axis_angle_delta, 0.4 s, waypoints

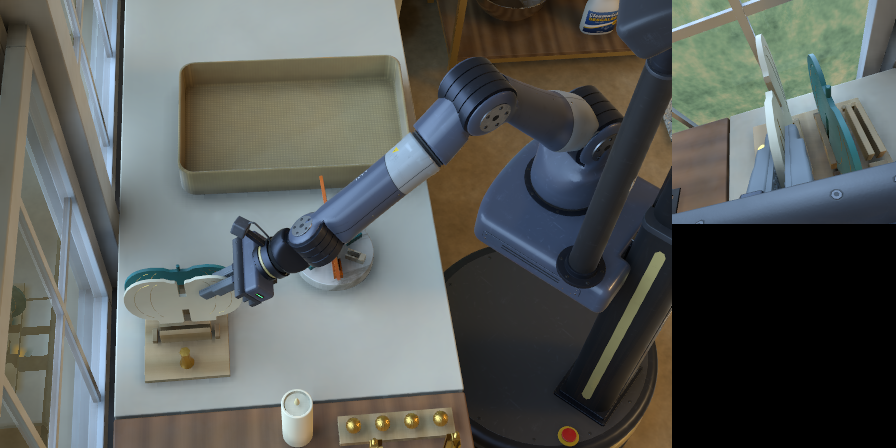R 399 648 168, 59 56 -58, 68 -73 0, 6. Base. Camera -282 1224 1673, 33 -45 -83, -79 -61 2

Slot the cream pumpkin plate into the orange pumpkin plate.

position: -6.6 -10.1 11.4; rotation: 0.03 0.17 -0.98 7.8; gripper: 0.0
